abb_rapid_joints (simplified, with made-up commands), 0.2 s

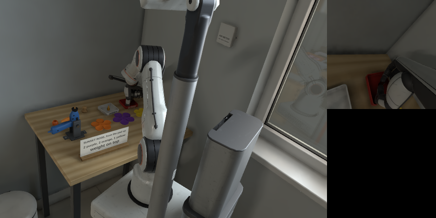R joints 41 43 85 -45 26 50, 600 -517 8, 0 1 -100, 41 -91 -1, 2, tips 25 49 154, 26 81 156, 9 64 89, -14 61 80, -31 59 72. Torso joints 447. Base. Camera -293 641 859, 42 -75 -50, -81 -56 16
MoveAbsJ [41.2,42.5,85.2,-45.3,26.4,49.8], v10, fine, tool0;
g_MoveTo 1.8;
Set_thumb [24.9,49.4,154.3];
Set_index [25.7,81.2,156.1];
Set_middle [9.2,63.9,88.5];
Set_ring [-14.1,61.4,79.7];
Set_little [-31.0,59.5,72.1];
Set_torso [447.0];
Set_base [0.0,0.0,0.0];

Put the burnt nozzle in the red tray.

MoveAbsJ [41.2,42.9,85.2,-46.1,26.0,50.9], v30, fine, tool0;
g_MoveTo 0.4;
Set_thumb [25.8,55.7,152.0];
Set_index [26.7,75.1,153.1];
Set_middle [9.2,63.1,89.0];
Set_ring [-14.2,61.8,79.4];
Set_little [-30.4,59.5,72.1];
Set_base [-0.1,0.2,0.0];
